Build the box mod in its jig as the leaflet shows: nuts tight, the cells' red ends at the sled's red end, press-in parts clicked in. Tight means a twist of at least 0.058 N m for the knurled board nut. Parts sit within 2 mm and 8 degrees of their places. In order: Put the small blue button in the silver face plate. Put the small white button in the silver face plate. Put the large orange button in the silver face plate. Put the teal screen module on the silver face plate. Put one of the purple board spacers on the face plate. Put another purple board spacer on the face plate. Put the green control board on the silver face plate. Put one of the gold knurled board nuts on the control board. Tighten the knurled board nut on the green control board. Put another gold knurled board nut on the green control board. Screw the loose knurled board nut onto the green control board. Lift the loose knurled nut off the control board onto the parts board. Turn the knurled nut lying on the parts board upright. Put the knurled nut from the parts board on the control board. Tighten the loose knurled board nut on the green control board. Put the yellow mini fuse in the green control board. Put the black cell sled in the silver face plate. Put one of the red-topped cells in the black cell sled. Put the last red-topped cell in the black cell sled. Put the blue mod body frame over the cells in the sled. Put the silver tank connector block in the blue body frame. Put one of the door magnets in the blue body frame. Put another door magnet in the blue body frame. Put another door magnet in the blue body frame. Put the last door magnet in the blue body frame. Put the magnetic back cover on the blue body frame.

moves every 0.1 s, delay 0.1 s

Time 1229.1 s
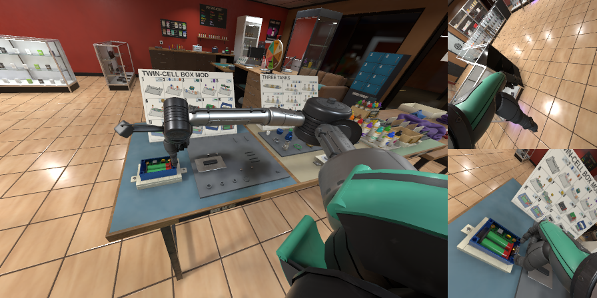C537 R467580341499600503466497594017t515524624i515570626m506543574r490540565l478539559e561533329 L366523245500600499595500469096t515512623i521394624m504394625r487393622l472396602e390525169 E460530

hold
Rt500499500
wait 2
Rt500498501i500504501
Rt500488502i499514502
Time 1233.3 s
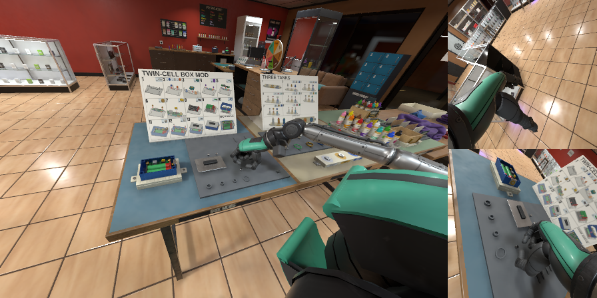C537 R526591348495600503410495542007t517532606i518563608m506544574r490540566l478539559e614538283 L366523245500600499595500469096t515512623i521394624m504394625r487393622l472396602e390525169 E460530

R498509499t500501500i500499500m501500500
R500505499t500502499i500498499
Rt500499500i500500501m500500501
hold
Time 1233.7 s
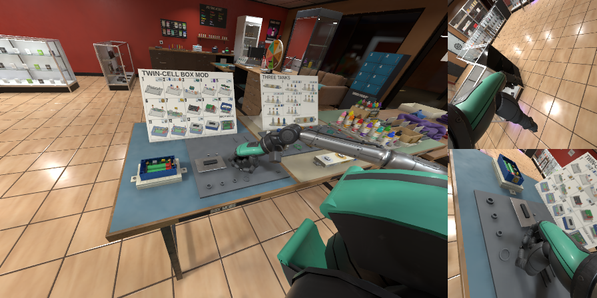C537 R525595347495600503410495542004t517533606i518561607m507544574r490540566l478539559e613538284 L366523245500600499595500469096t515512623i521394624m504394625r487393622l472396602e390525169 E460530

R500500500t500501501i500498501
Rt500504501i500495500
Rt500504500i500494499
Rt500503500i501494500
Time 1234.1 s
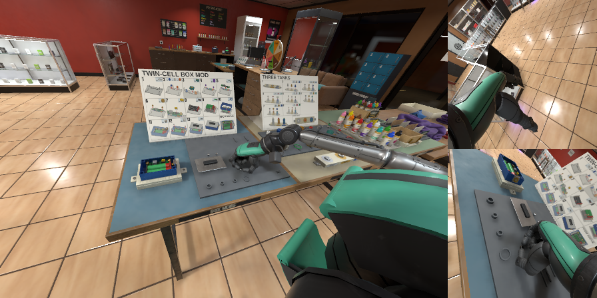C537 R525595347495600503410495542001t517535607i518559608m506544574r490540566l478539559e613538284 L366523245500600499595500469096t515512623i521394624m504394625r487393622l472396602e390525169 E460530

Rt500502500i501495500
Rt500499500i500499500
Rt500499498i500498498m500500499
Rt501502497i501496497m500500497r500501498l501500498
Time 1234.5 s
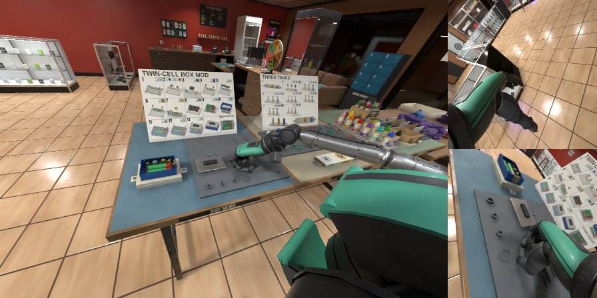C537 R525595347495600503410495542000t517536607i519555609m506544574r490540566l478539559e613538284 L366523245500600499595500469096t515512623i521394624m504394625r487393622l472396602e390525169 E460530

Rt501505497i501495497r500500497
Rm500500497r500500497l501500497
Rt501506498i501495498m500500497r500500497
Rm500500497r500500497l500500498
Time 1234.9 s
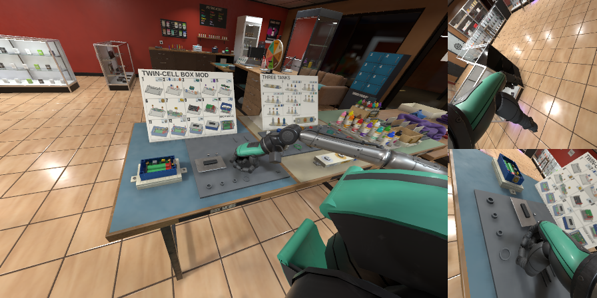C537 R525595347495600503410495542000t518536606i519554607m506544571r490540563l479539557e613538284 L366523245500600499595500469096t515512623i521394624m504394625r487393622l472396602e390525169 E460530

Ri501494497m500500497r500500497l500500498
R500499500m500500497r500500497l500501498
R500496500
R498492500t501506497m500500497r500501497l500501498
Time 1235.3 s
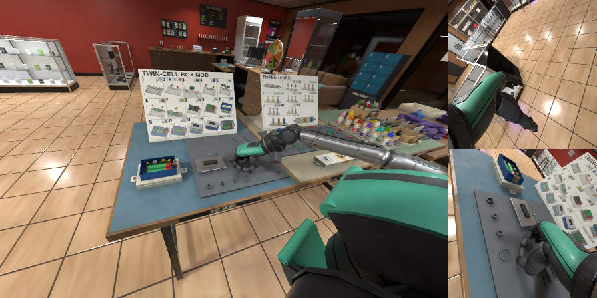C537 R525595347495600503410495542000t518536606i519554608m506544567r490540559l479540554e613538284 L366523245500600499595500469096t515512623i521394624m504394625r487393622l472396602e390525169 E460530

R490488499500498500500
R479486498500496500500
R464485497500496500500m500501498r500501499l500501498
R452486497500496501500
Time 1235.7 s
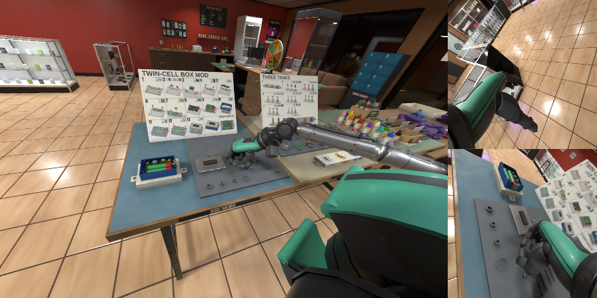C537 R519590347495600502408495539000t518536606i519554608m506544564r490541557l478541552e612538287 L366523245500600499595500469096t515512623i521394624m504394625r487393622l472396602e390525169 E460530

R447487496500496500500
R447489495500496500500r499501499
R446490495500496500500
R446491495500496501500
